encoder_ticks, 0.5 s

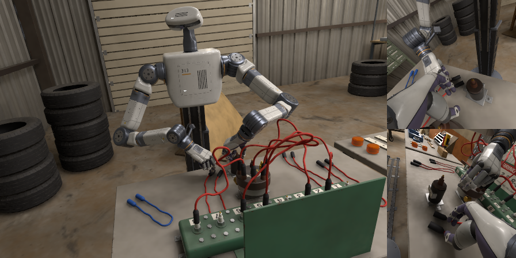R joints 15 31 -48 119 41 -63 7, 375 -10 53, -13 17 -98, 62 78 5, 19, tips 15 32 123, 23 67 125, 6 65 124, -10 40 65, -22 40 59. L joints 53 31 -60 90 95 -97 -65, 443 108 125, -16 16 -97, 53 85 5, 32, tips 15 -23 124, 24 -70 125, 6 -70 125, -10 -40 66, -21 -40 59. Torso joints 820. Base. Camera 1413 -164 674, -92 9 -37, 14 99 -9
2220,2402,1507,3403,2509,1334,2130,19,15,32,123,23,67,125,6,65,124,-10,40,65,-22,40,59,2649,2399,1367,3067,3124,948,1313,32,15,-23,124,24,-70,125,6,-70,125,-10,-40,66,-21,-40,59,820,0,0,2048

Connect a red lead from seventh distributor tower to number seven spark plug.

2177,2387,1481,3374,2455,1383,2126,27,15,26,124,23,68,126,6,68,125,-10,40,66,-21,39,60,2649,2399,1367,3067,3124,948,1313,32,15,-23,124,24,-70,125,5,-70,125,-10,-40,66,-21,-40,59,821,0,0,2048
